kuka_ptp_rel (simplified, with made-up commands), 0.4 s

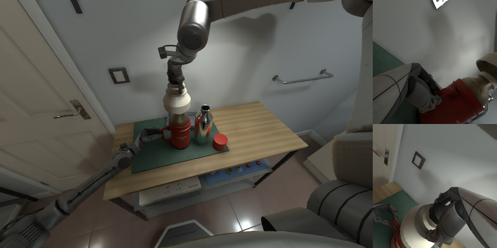R joints 122 57 -105 102 -88 53 -120, 606 -68 1237, 0 0 -100, 97 22 0, 62, tips 13 14 134, 26 91 135, 6 91 135, -11 85 132. L joints 21 40 -46 107 78 -1 53, 601 37 964, 1 -100 0, -100 -1 0, 8, tips 16 -36 134, 23 -60 135, 7 -61 135, -11 -60 131. Torso joints 798. Base. Head -11 46. Camera 135 -15 1498, 68 -14 -72, -19 -98 0

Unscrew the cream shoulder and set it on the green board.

R: PTP_REL {A1 1.83, A2 -14.51, A3 -1.58, A4 -15.43, A5 2.50, A6 6.00, A7 10.49}
R: GRIP(47.0)
L: PTP_REL {A1 -0.34, A2 -0.31, A3 0.57, A4 0.13, A5 -0.32, A6 -0.56, A7 0.01}
L: GRIP(0.0)
L: SET_thumb({thumb_x -0.9, thumb_y 0.7, thumb_z 0.9})
